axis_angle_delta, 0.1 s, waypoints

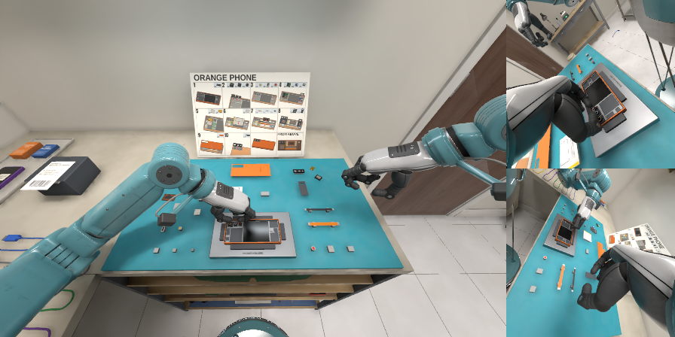R 400 -246 151, 0 0 -100, 42 91 0, 13, tips 17 27 106, 17 67 108, 6 43 74. L 386 47 45, 0 0 -100, -4 100 0, 4, tips 18 -33 107, 18 -60 107, 6 -43 74. Base. Head 0 46. Camera 168 0 466, 70 0 -72, 0 -100 0

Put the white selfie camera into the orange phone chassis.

right position: 0.0 0.0 0.0; rotation: 0.62 -0.58 0.53 0.9; gripper: 1.3; thumb: 0.0 0.0 0.0; index: -0.1 0.0 0.0; middle: 0.0 0.0 0.0
left position: 0.0 0.0 0.3; rotation: 0.05 0.99 -0.10 0.9; gripper: 0.6; thumb: 0.0 0.2 -0.1; index: 0.0 -0.2 0.0; middle: 0.0 0.0 0.0
base: 0.0 0.0 0.0
